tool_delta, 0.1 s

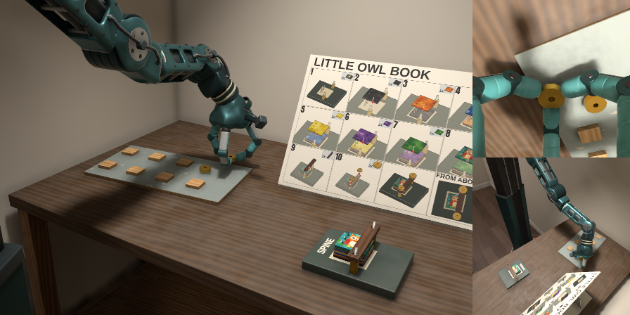R -6 453 1048, 0 100 0, -97 0 -26, 22, tips 0 -20 136, 17 10 136, -16 9 136. Base. Camera 1330, 1 39 92, 100 -2 0

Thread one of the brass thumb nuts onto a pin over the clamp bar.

R500501480500500500485t500501499i496497498m503498498 B500500500
